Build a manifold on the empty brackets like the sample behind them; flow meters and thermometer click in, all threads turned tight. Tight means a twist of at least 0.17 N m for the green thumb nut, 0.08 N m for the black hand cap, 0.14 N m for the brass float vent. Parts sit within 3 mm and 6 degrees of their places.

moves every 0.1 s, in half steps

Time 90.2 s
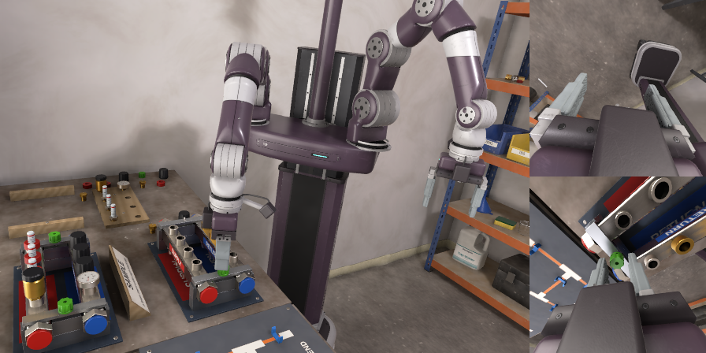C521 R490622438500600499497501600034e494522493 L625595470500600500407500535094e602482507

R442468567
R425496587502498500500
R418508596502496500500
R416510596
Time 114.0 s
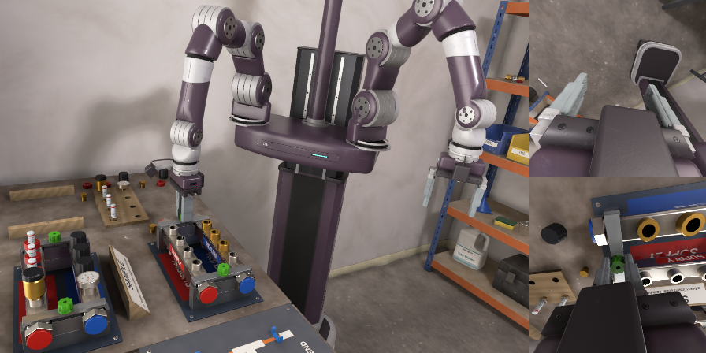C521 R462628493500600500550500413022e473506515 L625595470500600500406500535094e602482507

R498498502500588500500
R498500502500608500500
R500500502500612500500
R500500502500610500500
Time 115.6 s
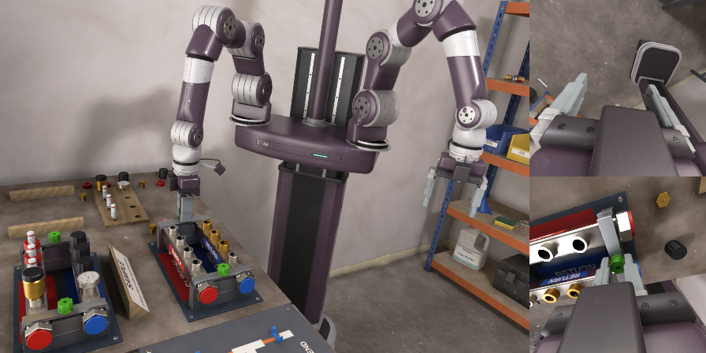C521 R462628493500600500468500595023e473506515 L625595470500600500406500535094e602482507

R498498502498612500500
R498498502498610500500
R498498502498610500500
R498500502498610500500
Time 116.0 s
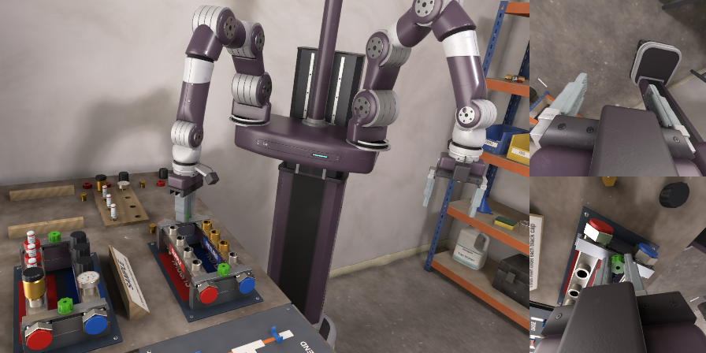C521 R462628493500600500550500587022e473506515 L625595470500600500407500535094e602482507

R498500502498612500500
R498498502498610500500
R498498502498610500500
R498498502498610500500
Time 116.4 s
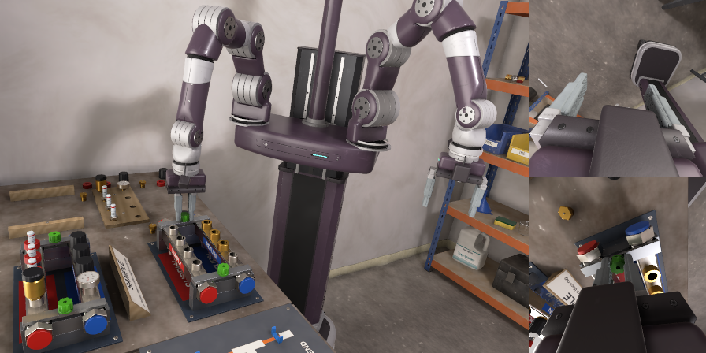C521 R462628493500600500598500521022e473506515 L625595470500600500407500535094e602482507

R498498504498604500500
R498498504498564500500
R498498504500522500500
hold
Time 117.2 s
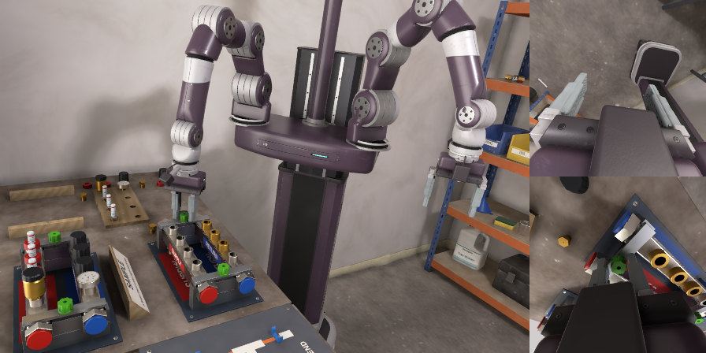C521 R461628493500600500598500482032e473506515 L625595470500600500407500535094e602482507

R500500500500500500500
R500500500500492500500
R500498502500450500500
R500498502500406500500
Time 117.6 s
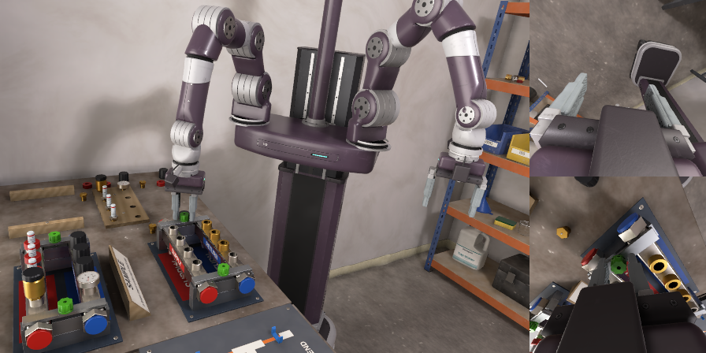C521 R461628493500600500600500508032e473506515 L625595470500600500407500535094e602482507

R500498502500386500500
R500498502500384500500
R500498502500382500500
R500500502500380500500
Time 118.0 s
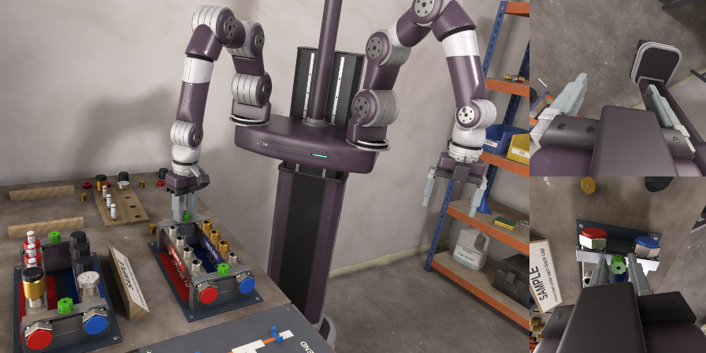C521 R461628493500600500557500582032e473506515 L625595470500600500407500535094e602482507

R500500502500382500500
R500498504500382500500
R500498502500380500500
R498498502500380500500
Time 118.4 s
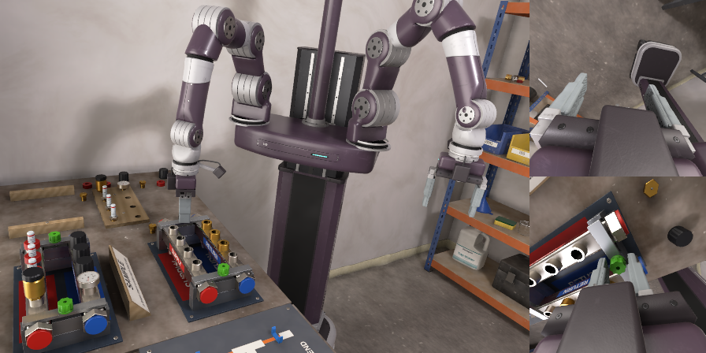C521 R462628493500600500471500596032e473506515 L625595470500600500407500535094e602482507

R498498502500382500500
R500498502500382500500
R500500502500384502500
R500500502500382502500
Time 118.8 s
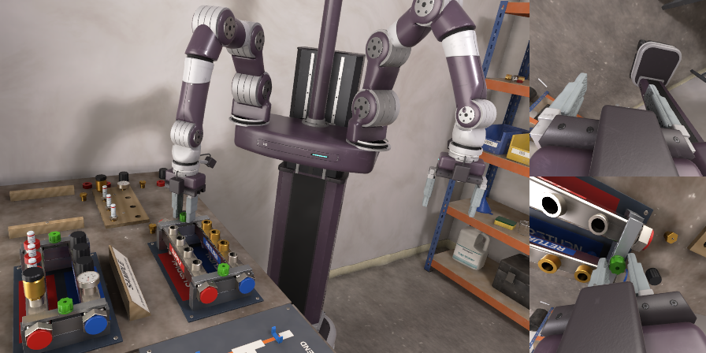C521 R461628493499600500407500536032e473506515 L625595470500600500407500535094e602482507

R500498502500382500500
R500498502500382500500
R500498502500382500500
R500498502500382500500
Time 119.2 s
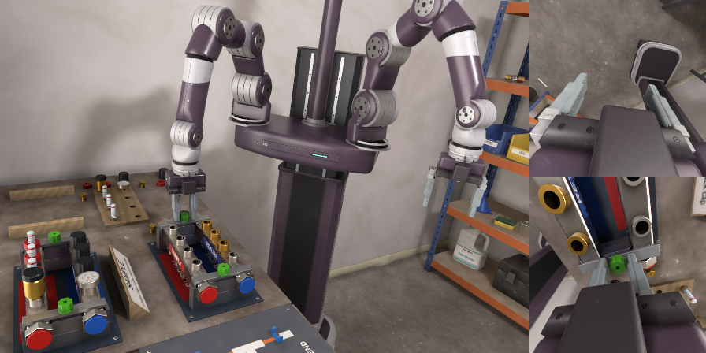C521 R462628493500600500414500449032e473506515 L625595470500600500407500535094e602482507

R498498502500382500500
R498500504500384502500
R500500504500382502500
R500498502500382500500
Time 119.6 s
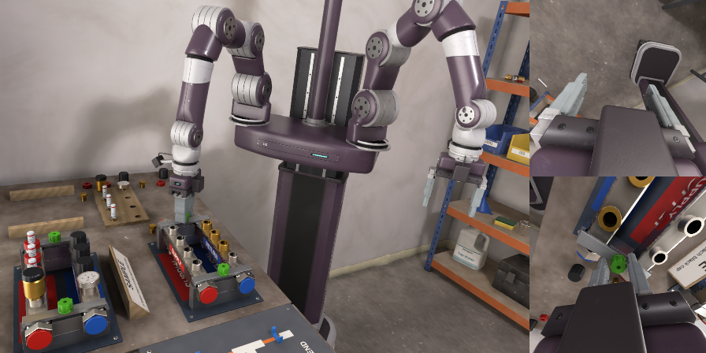C521 R461628493500600500485500401032e473506515 L625595470500600500407500535094e602482507

R500498502500384500500
R500498502498388500500
R500498502498418500500
R500498502500456500486
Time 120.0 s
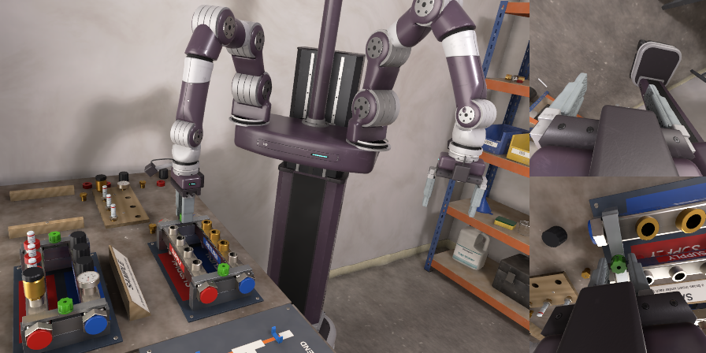C521 R461628493500600500553500415032e473506515 L625595470500600500407500535094e602482507

R500498502500482500500
hold
hold
R498500504500508500500
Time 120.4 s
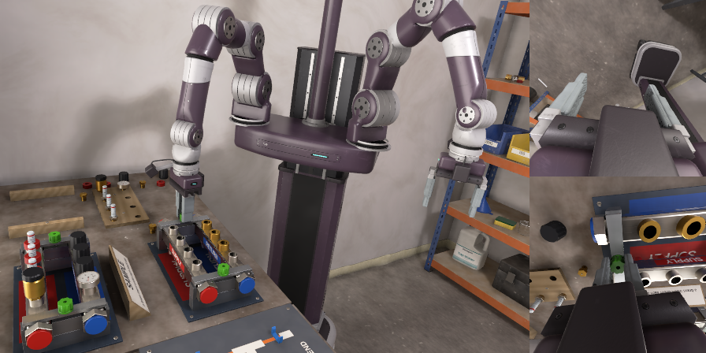C521 R462628493500600500556500417022e473506515 L625595470500600500407500535094e602482507

R498500504500548500500
R498500504500590500500
R498500502500608500500
R498500502500612500500
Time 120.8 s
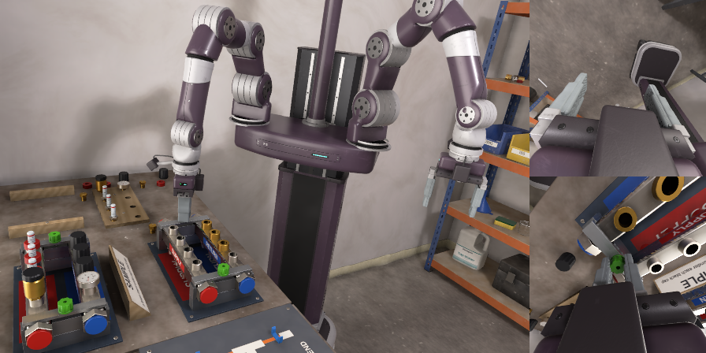C521 R462628493500600500494500400022e473506515 L625595470500600500406500535094e602482507

R498500502500612500500
R498500502500612498500
R498500502500612498500
R498500502500612500500
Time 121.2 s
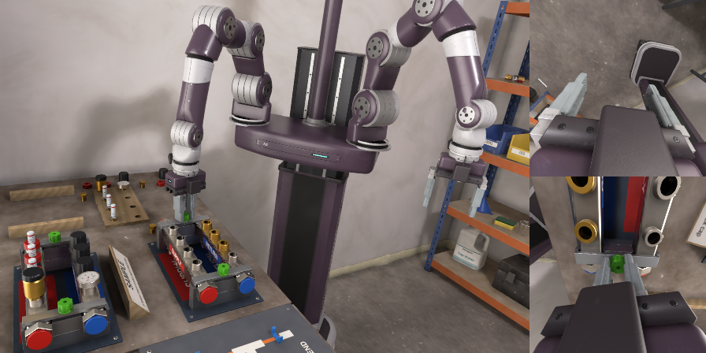C521 R462628493500600500421500438022e473506515 L625595470500600500407500535094e602482507

R498500502500612500500
R498500502498612500500
R498500502498612500500
R498500502498612498500
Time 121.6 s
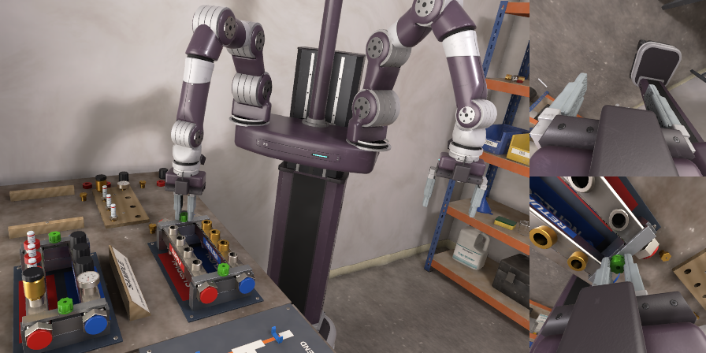C521 R462628493500600500402500519022e473506515 L625595470500600500407500535094e602482507

R498500502498612498500
R498500502500610500500
R498500502500610498500
R498500502500610498500
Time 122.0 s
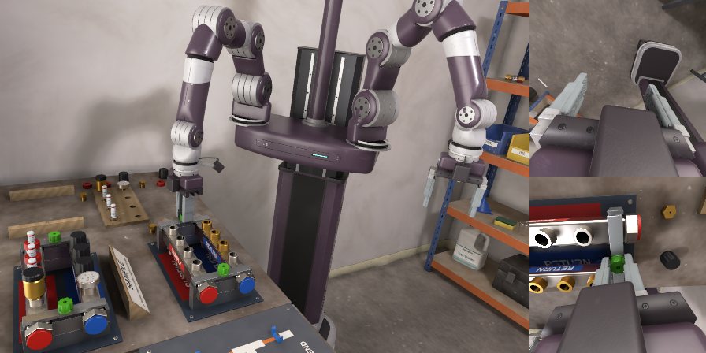C521 R462628493500600500449500586023e473506515 L625595470500600500407500535094e602482507

R498500502500612500500
R498500502500612500500
R498500502500612500500
R498500502500610500500
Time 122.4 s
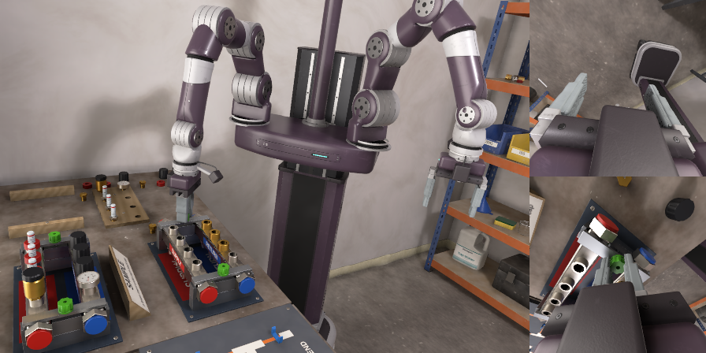C521 R462628493500600500531500595022e473506515 L625595470500600500407500535094e602482507

R498500502498610500500
R498500502498610500500
R498500504498610500500
R498500504498612500500
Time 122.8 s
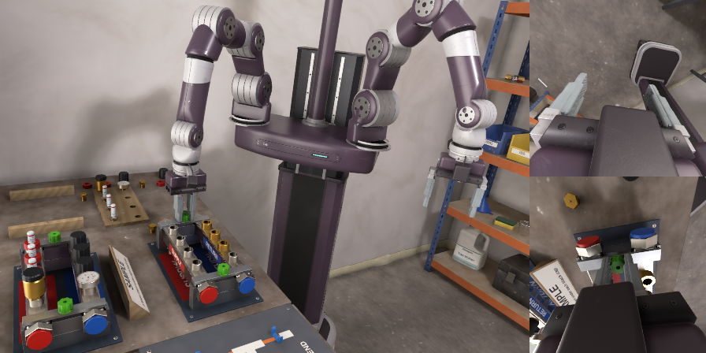C521 R462628493500600500592500540022e473506515 L625595470500600500407500535094e602482507

R498500504500612500500
R498500504500604500500
R498500504498564500500
R498500504498522500500
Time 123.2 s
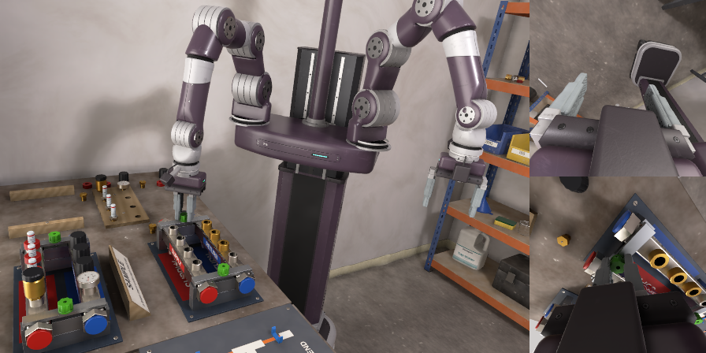C521 R462628493499600500598500481023e473506515 L625595470500600500406500535094e602482507

hold
R498500504500500500500
hold
hold
R498500504500498500510
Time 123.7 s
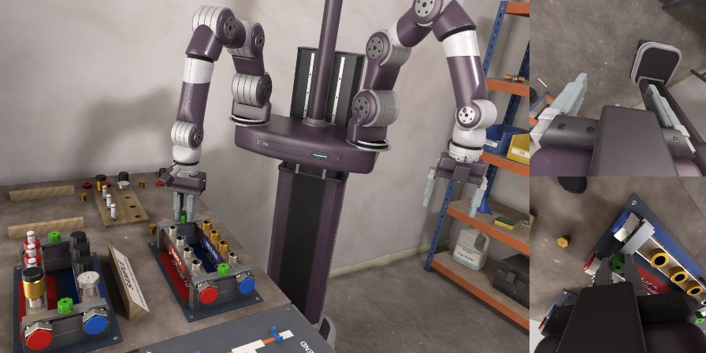C521 R462628493499600500598500480025e473506515 L625595470500600500407500535094e602482507

hold
R498498502
hold
R500498502500492500500
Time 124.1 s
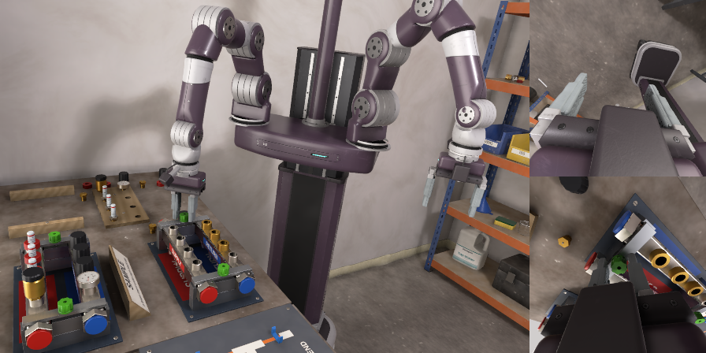C521 R461628493500600500598500482032e473506515 L625595470500600500407500535094e602482507

R500498502500454500500
R500498502500412500500
R500500502500392500500
R500500502500390500500
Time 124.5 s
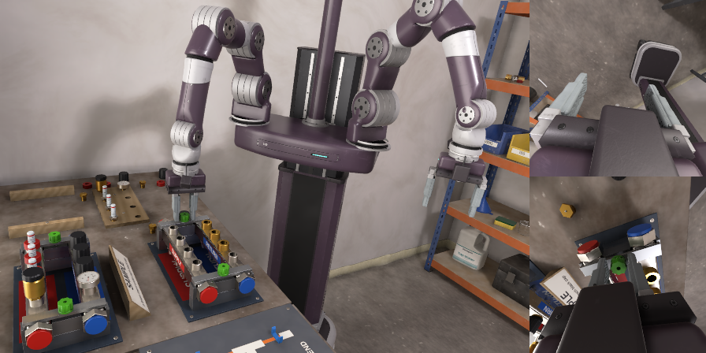C521 R461628493500600500589500545032e473506515 L625595470500600500407500535094e602482507

R500498502500390500500
R500498502500392500500
R500498502500392500500
R500498502500390500500
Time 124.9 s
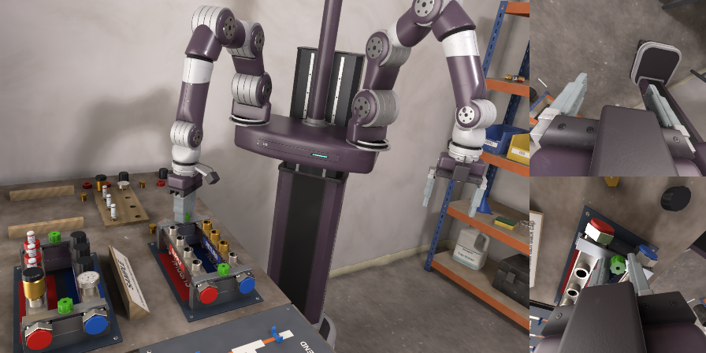C521 R461628493500600500526500597032e473506515 L625595470500600500407500535094e602482507

R500500502500390500500
R498500502500392500500
R498498502500390500500
R500498502500390502500
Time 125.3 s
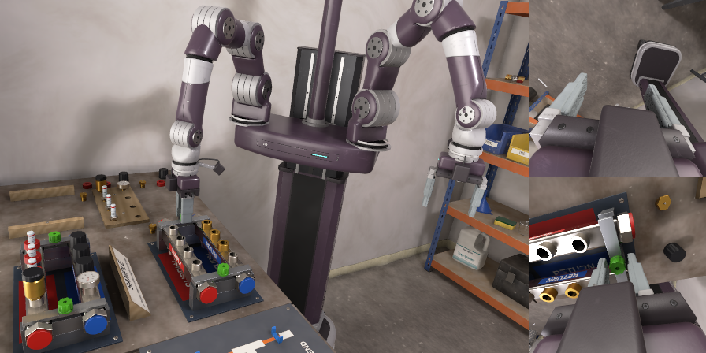C521 R461628493500600500446500584032e472506515 L625595470500600500407500535094e602482507

R500498502500390502500
R500498502500390500500
R500500502500390500500
R500500502500390500500
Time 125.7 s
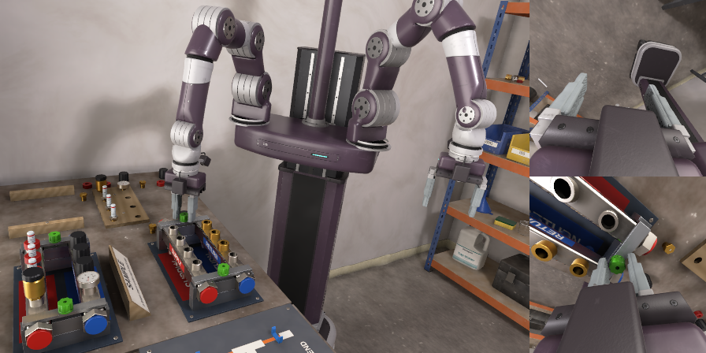C521 R461628493500600500401500516032e473506515 L625595470500600500407500535094e602482507

R500498502500390500500
R498498502500390500500
R500498502500390502500
R500498502500390502500
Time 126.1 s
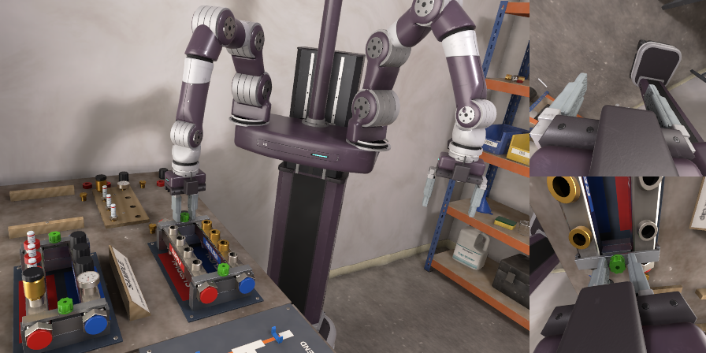C521 R461628493500600500422500437032e473506515 L625595470500600500407500535094e602482507

R500498502500390500500
R500500502500396500500
R498500502500426500500
R498498502500458500486
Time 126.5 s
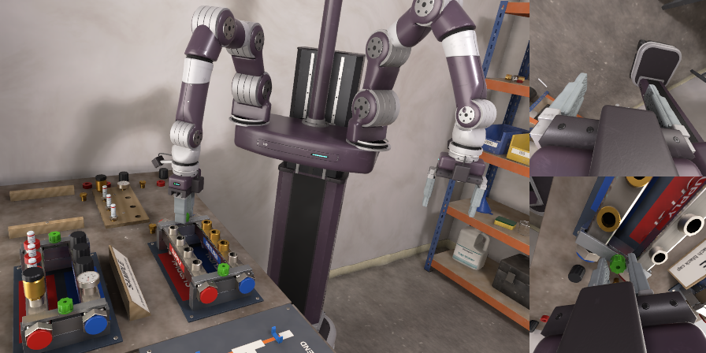C521 R461628493500600500477500403032e473506515 L625595470500600500407500535094e602482507

R500498502498482500500
hold
hold
R500498502500510500500
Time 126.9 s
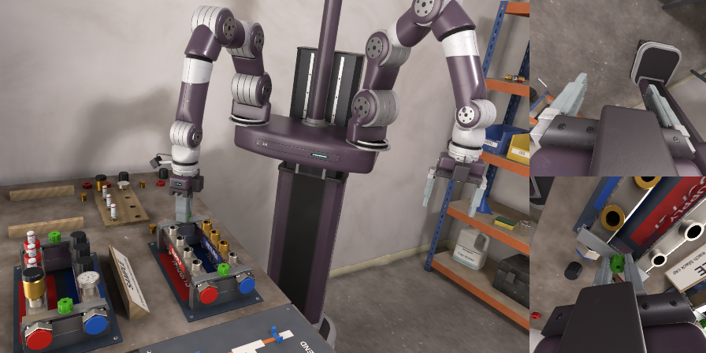C521 R461628493500600500480500402022e472506515 L625595470500600500407500535094e602482507

R500498502500550500500
R500498502500592500500
R500498502500612500500
R500498502500616500500
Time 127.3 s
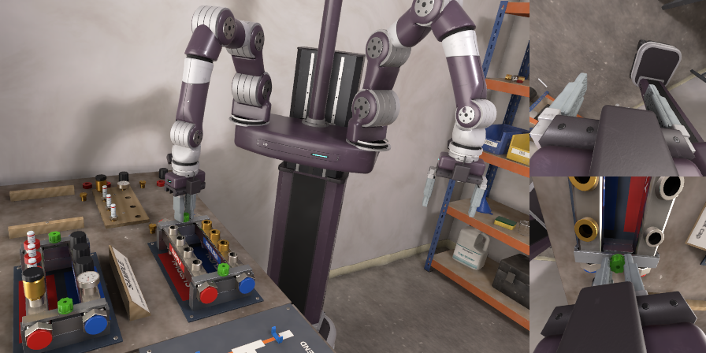C521 R461628493500600500423500437022e473506515 L625595470500600500407500535094e602482507

R500498500500616500500
R500498500498614500500
R498498500498614500500
R498498500498616500500
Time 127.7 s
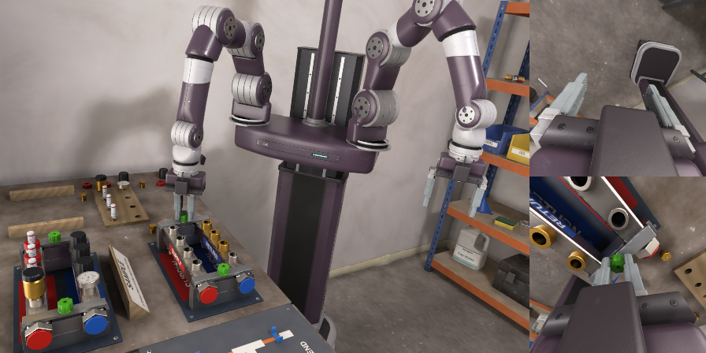C521 R462628493500600500402500519022e473506515 L625595470500600500406500535094e602482507

R498498500498616500500
R496498500498616500500
R496498500498614498500
R496498500498616498500
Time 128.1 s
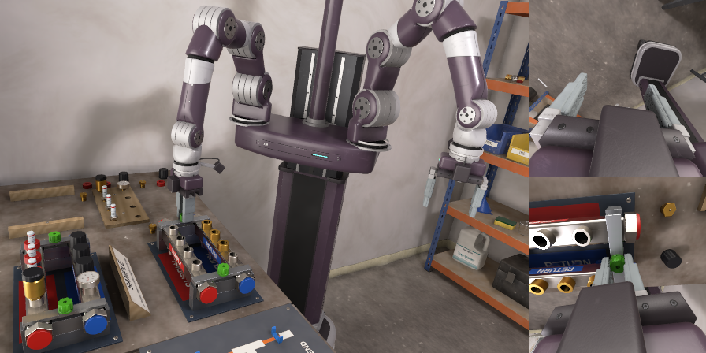C521 R462628493500600500452500588023e473506515 L625595470500600500406500535094e602482507

R496498500498618500500
R494498503498616500500
R494498503498616500500
R494498503500610500500
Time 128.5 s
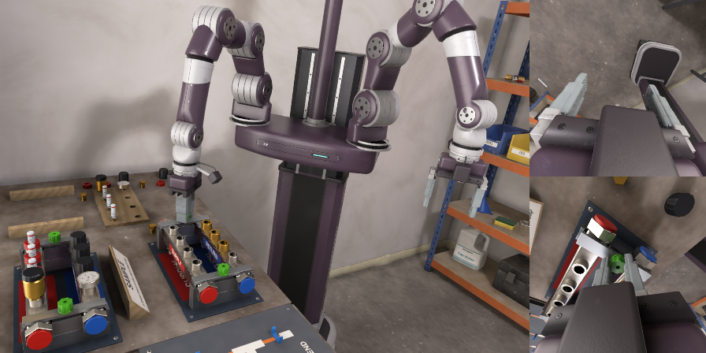C521 R462628493500600500536500593023e473506515 L625595470500600500406500535094e602482507

R496498504500568500505
hold
R498498502500506500500
hold
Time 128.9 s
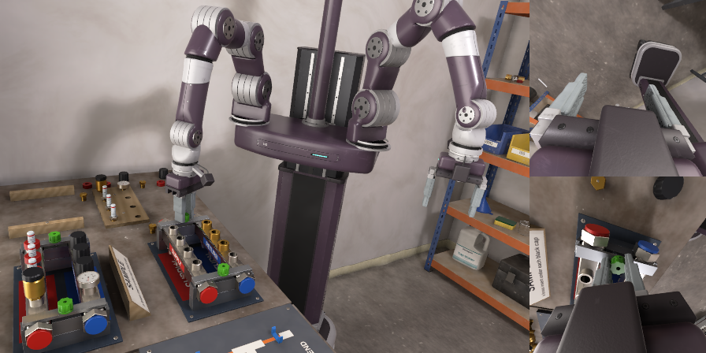C521 R461628493500600500553500585024e472506515 L625595470500600500407500535094e602482507

hold
hold
R498498502500502500510
hold
hold
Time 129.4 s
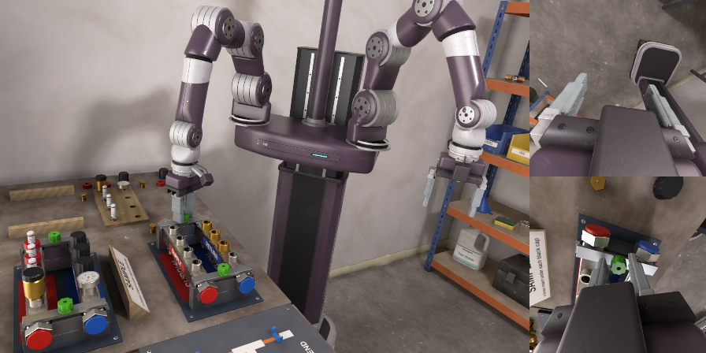C521 R461628493500600500554500584034e472506515 L625595470500600500407500535094e602482507

hold
R502492504
R502482504
R494462505500496500500
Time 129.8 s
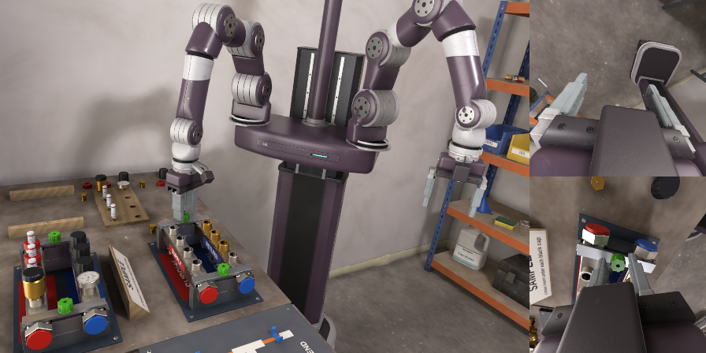C521 R461626493500600500554500584034e473505516 L625595470500600500406500535094e602482507

R483440510500490500500
R460444520500478500500
R429474534500460500500
R413510542500452500503
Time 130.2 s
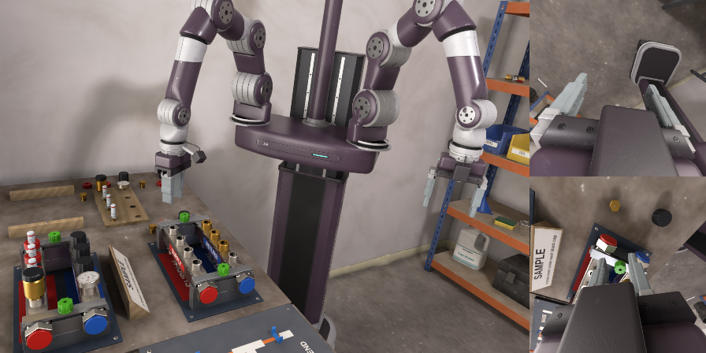C521 R450617498500600499534501594034e470498523 L625595470500600500407500535094e602482506

R417538541500454502500
R437558532500466502500
R460570520500478502500
R481564512500488502500
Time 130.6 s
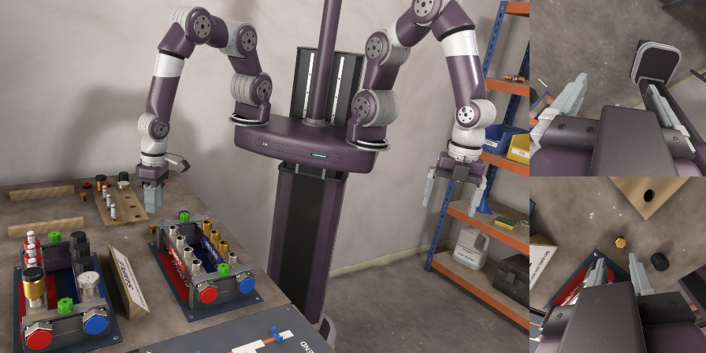C521 R439630504501600499512500599037e458507523 L624595470500600500406500535094e602482507

R493546507
R498524504
hold
R500500502
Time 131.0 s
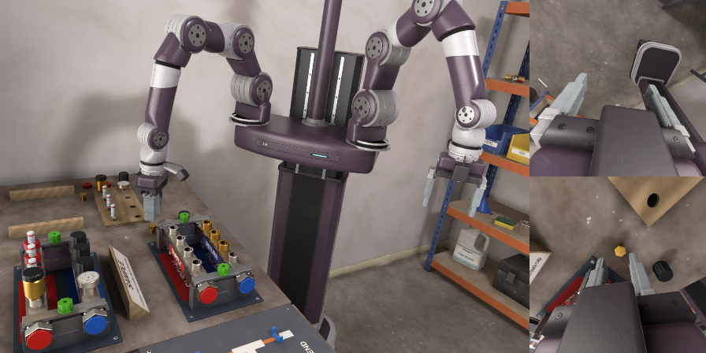C521 R438635504500600499511501599037e455513522 L625595470500600500407500535094e602482507

R500500502
hold
R500504502500498500500
R498512504500494500500
R497524508500492500500
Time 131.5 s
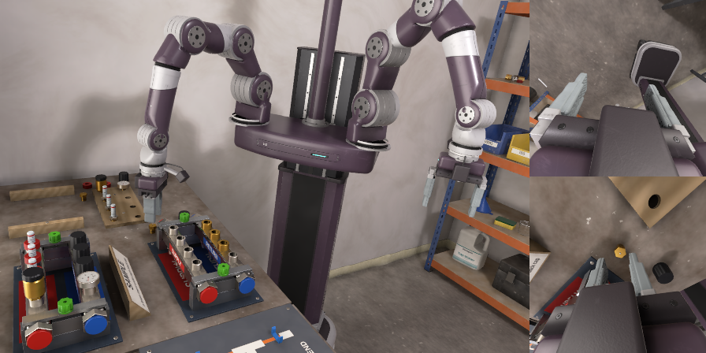C521 R438636504500600500509500600037e454514521 L625595470500600500407500535094e602482507

R497534508502490500500
R497536506502490500500
R498526502
R500514502
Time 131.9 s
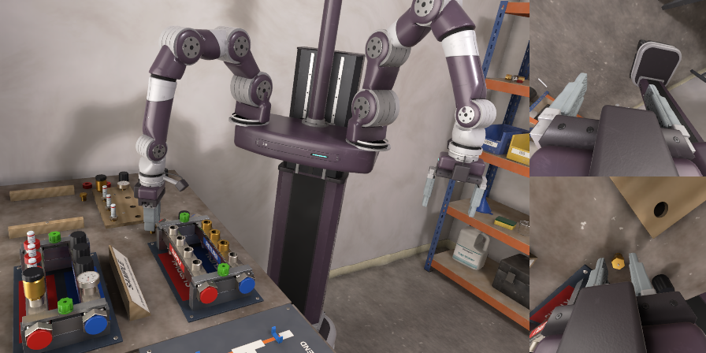C521 R437644505500600501503499600037e452520520 L624595470500600500407500535094e602482507

R500504502
hold
R502498502498500500463
hold
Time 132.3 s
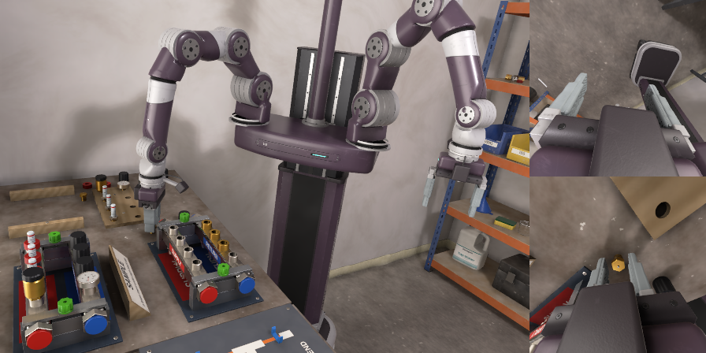C521 R437644505500600500503500600019e452521520 L625595470500600500407500535094e602482507

hold
hold
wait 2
R500486502
R500468502
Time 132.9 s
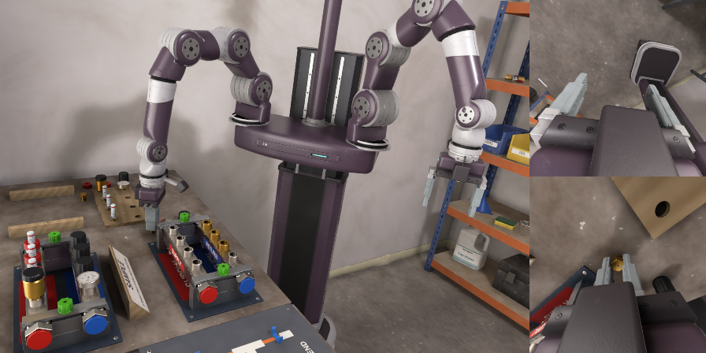C521 R437643505500600500503500600019e452520520 L625595470500600500407500535094e602482507

R500440502
R502418500
R513408483502506500500
R529410463502510500500
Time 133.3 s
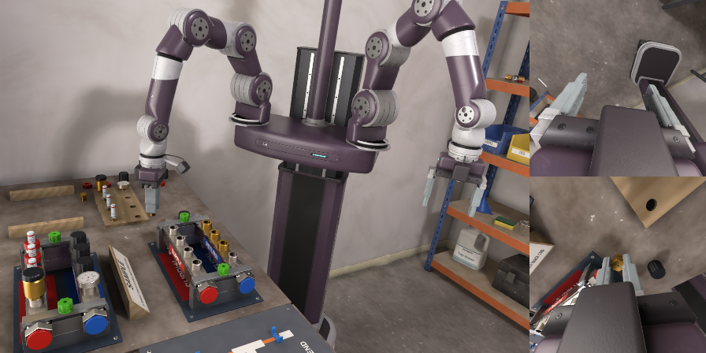C521 R438627504499600500505500600019e458507524 L625595470501600500406501535094e602482507

R547440438500516498500
R563470418500522498500
R577490415500524498500
R587494420498526498500
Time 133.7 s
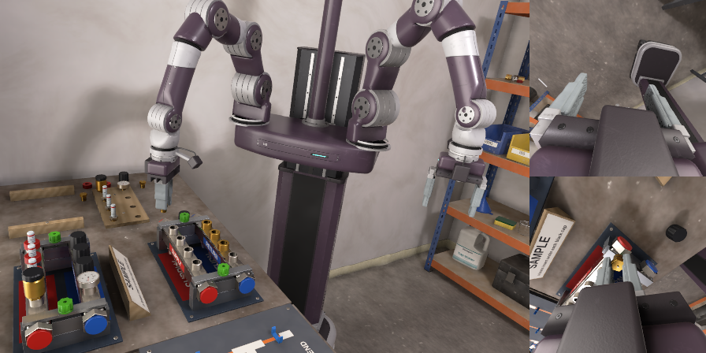C521 R450619488499600501519499598019e469502518 L625595470501600500407501535094e602482507

R597496433498526498500
R603496443498526498500
R606498447500526498500
R604498449500526498500
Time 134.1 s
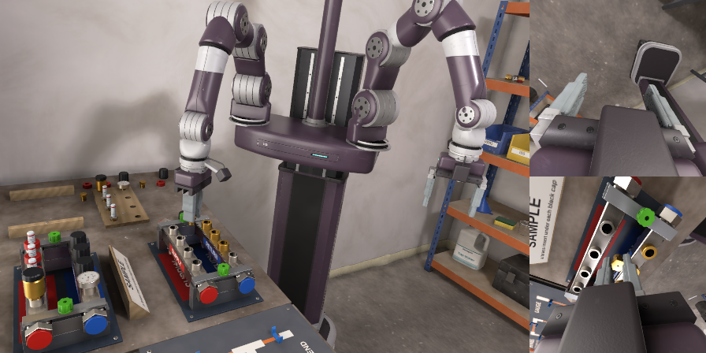C521 R472618474499600501538500592019e483503510 L625595470501600500407501535094e602482507

R596498453498524498500
R583500461498520498500
R554506475500512498500
R525516490500506498500
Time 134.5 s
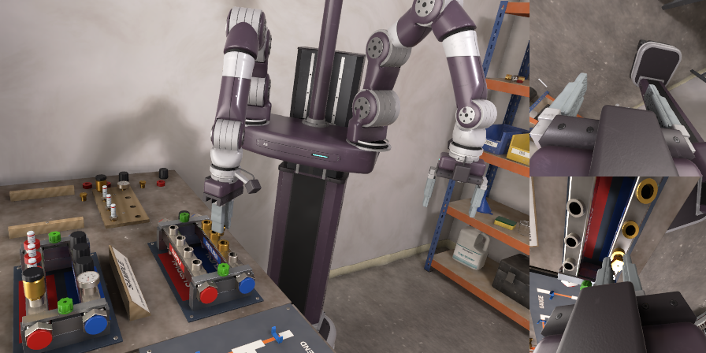C521 R489619465499600501551500586019e493506506 L625595470500600500407500535094e602482507

R508512497
hold
hold
R500498502
R500500502
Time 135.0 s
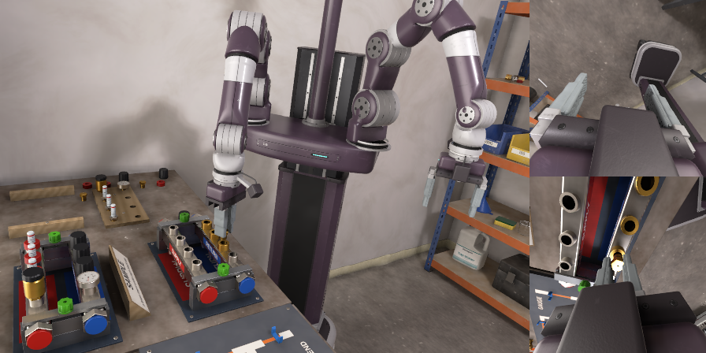C521 R490621465500600500552500586019e493507505 L625595470500600500407500535094e602482507

R500506500
R502512500
R500518502
R500520504
